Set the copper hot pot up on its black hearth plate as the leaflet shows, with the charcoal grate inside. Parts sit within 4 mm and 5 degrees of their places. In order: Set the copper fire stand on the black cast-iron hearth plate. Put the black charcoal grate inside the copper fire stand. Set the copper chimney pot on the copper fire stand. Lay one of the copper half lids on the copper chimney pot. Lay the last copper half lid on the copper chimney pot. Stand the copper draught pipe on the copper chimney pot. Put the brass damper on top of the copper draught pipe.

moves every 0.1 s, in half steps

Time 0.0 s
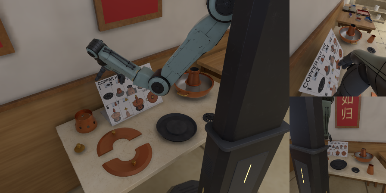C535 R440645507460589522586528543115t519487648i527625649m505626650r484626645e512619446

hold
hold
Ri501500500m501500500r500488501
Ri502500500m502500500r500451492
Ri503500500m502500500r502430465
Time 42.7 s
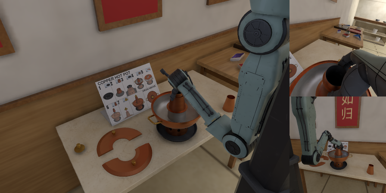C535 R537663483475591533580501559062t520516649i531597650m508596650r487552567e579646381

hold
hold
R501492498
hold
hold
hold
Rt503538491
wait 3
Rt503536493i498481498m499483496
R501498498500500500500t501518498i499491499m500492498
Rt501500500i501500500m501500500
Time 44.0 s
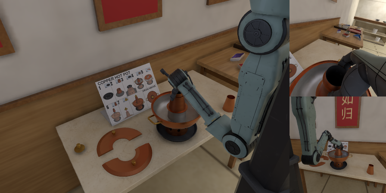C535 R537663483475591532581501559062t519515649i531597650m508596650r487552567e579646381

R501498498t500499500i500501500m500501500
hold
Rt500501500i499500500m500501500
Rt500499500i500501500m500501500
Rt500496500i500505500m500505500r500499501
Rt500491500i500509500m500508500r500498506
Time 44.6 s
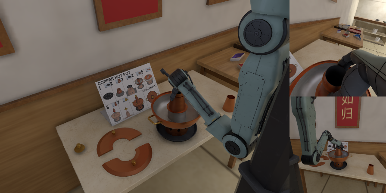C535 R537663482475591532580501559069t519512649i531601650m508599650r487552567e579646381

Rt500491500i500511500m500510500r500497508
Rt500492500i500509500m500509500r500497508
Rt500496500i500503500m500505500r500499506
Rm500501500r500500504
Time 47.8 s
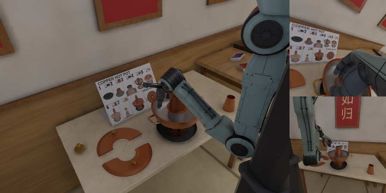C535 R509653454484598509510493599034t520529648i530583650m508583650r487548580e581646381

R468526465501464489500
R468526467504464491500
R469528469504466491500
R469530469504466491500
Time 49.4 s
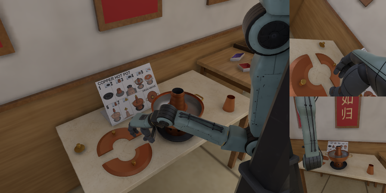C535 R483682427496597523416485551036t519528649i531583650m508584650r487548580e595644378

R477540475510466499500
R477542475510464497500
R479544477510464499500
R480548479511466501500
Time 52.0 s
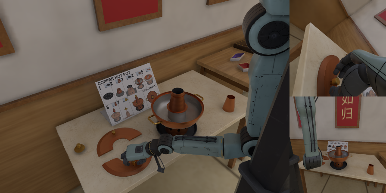C535 R473718417483593533402481502032t520530649i531581650m508582650r487548580e592645379

Rt500505500i500495500m500495500
Rt500504500i500495500m500495500
Rt500504500i500495500m500495500
Rt500499500i500495500m500495500
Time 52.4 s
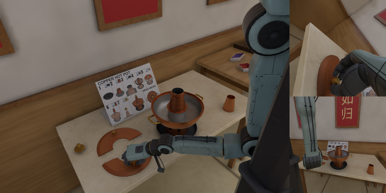C535 R473719417483593533402481502020t520536649i531575650m508575650r487548580e592645379

Ri500495500m500495500
Ri500495500m500495500
Ri500495500m500495500
Rt500501500i500499500m500499500
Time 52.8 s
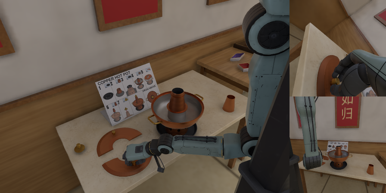C535 R473718417483593533402481502017t519534649i531569650m508570650r487548580e592645379

Rt501511498i499496498m500496498r500500498
Rt502521494i498492496m499492495r500500496
Rt503527491i498488495m499488494
Rr500500496
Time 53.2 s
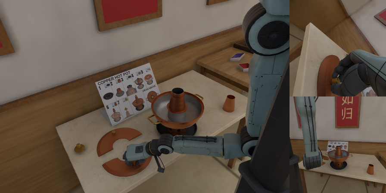C535 R473719417483593533402481502012t519538648i531568649m508569649r487549576e592645379

Ri498487495m499488494r500500497
Rr500500497
Rr500501497
R500498500
Rt502524492r500501497
hold
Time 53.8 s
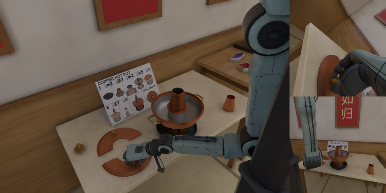C535 R473719417483593533402481502011t520538648i532568649m507569649r487550571e592645379

Rr500501497
R500496500
hold
Rr500501499
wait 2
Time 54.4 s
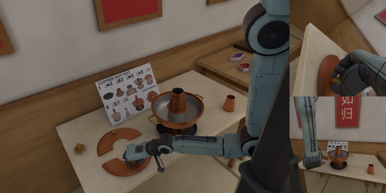C535 R473718417483593533402481502011t520538648i532568649m507569649r487551568e592645379

R500488500
R500474500
R500456500
R500438500
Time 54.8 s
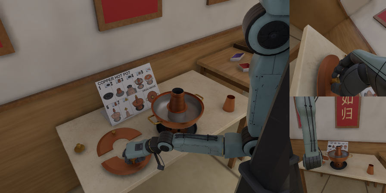C535 R473713417483593533402481502011t520538648i532568649m507569649r487551568e593645378

R490418501
R478404504
R466400511
R459402517
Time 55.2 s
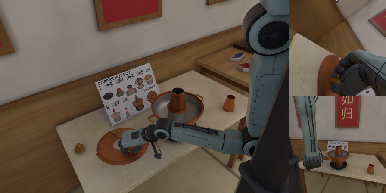C535 R469693418482593533402481502011t520538648i532568649m507569649r487551568e591645379

R460404527
R465404538
R480406549
R499412556
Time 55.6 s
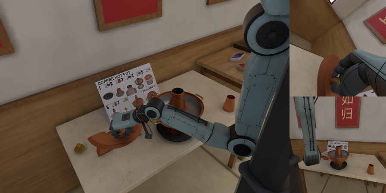C535 R462673426483593533402481502011t520538648i532568649m507569649r487551568e580646382

R519416561
R536422563
R550428563
R560434561
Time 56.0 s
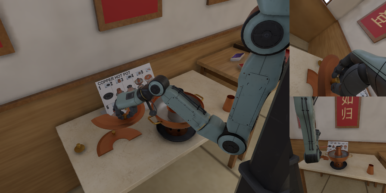C535 R469655440482593533402480502011t520538648i532568649m507569649r487551568e574646385

R569442556
R576446552499502498500
R581450549
R585456546
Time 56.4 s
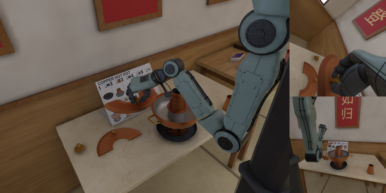C535 R485643452482593533402480502011t519538648i532568649m507569649r487551568e573646387

R590462542
R595466537
R596472532
R597478528501498498500t501524491i496486495m501489495
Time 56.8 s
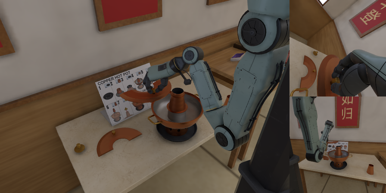C535 R506635460482593533402480502011t519538648i532568649m507569649r487551568e574646389

R595486522
R596492518501498498500
R596500510501496498500
R596510503
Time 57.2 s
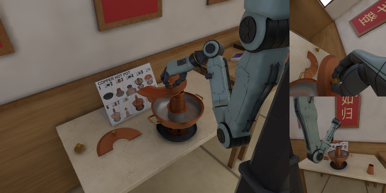C535 R527633464481592534402480498012t519538648i531568650m509569650r487551568e576646389

R596524497501498498500
R594540487501496498500
R584558480
R567574474501498496500
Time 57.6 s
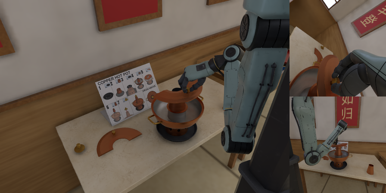C535 R547641461480591535402480495012t519538648i531568650m509569650r487551568e577646381

R543586476501496496500
R517590485
R498578499499498498500
R487554514
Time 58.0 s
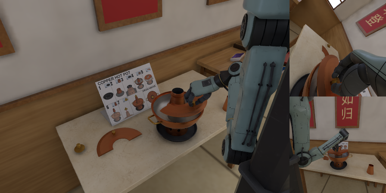C535 R552660458480591535402481492012t519538648i531568650m509569650r487551568e573645369

R488530516t503525492
R494510508
hold
hold
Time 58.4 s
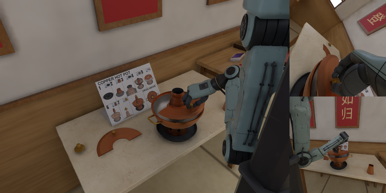C535 R551664461480592535402482492012t519538648i531568650m509569650r487551568e574645369

R494504508491506498500
R491512519484512496500
R493518519486510495500
R494520510491506498500
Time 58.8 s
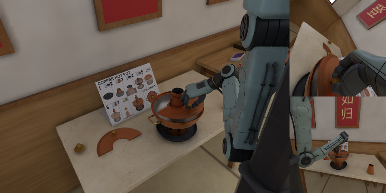C535 R549667463485595528401484499012t519538648i531568650m509569650r487551568e575645373

R497518503
R500516500
R502514499500500500500
R500514500
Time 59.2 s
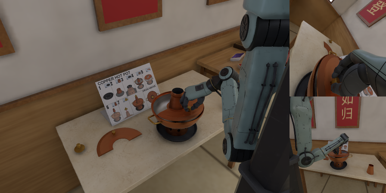C535 R549671464485595526401484501012t519538648i531568650m509569650r487551568e575645373

R498512501
R500506500502500501500
R501504498505500505500
R501506498508500506500
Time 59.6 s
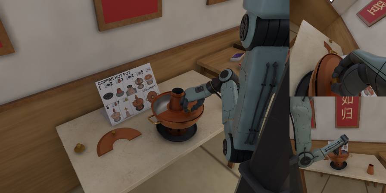C535 R549673464484595527401483501012t519538648i531568650m509569650r487551568e575645371

R503506495507500504500
R503506495507500502500
hold
hold
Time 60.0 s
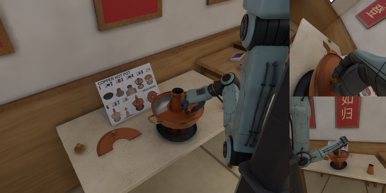C535 R549674463482593532402481500012t519538648i531568650m509569650r487551568e574645368

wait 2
R500500500t503519494i498490496m499491496
Rt501507499i499496499m500497499
Rt500499500i500501500m500501500
hold
Ri500501500
Rt500500499m500500499
Rt500498500i500503500m500503500
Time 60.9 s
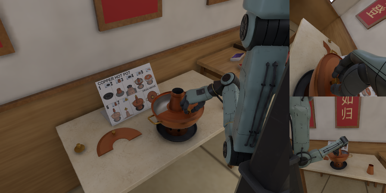C535 R549674463482593532402481500016t519535649i531570650m509571650r487551568e574645368

Rt500494500i500509500m500509500r500499503
Rt500491500i499513499m500513499r500498507
Rt500495500i499509500m500508500r500497508
Rt500499500r500498507
